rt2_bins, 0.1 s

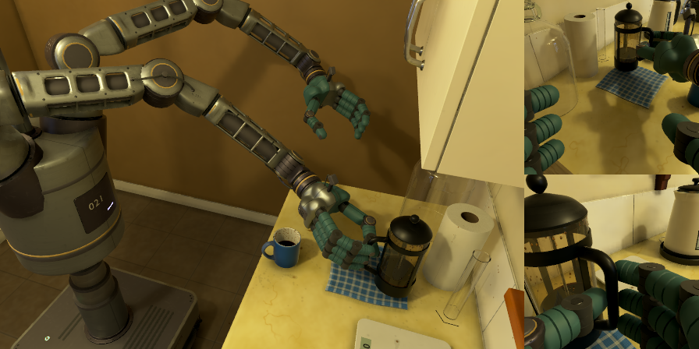R 975 44 140, 76 -61 -22, -63 -78 -4, 9, tips 0 -19 232, 37 13 234, 0 18 234, -37 19 234. L 835 491 243, 54 -75 -38, -81 -58 0, 121, tips 0 76 232, 37 -73 235, 0 -73 235, -37 -73 235. Camera 915 -652 855, -25 77 -59, 95 31 1

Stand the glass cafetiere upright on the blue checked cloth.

0 124 134 128 130 126 127 255 128 128 128 128 128 128 128 128 128 128 128 128 128 128 128 128 128 128 101 128 128 128 128 128 128 128 128 128 128 128 128
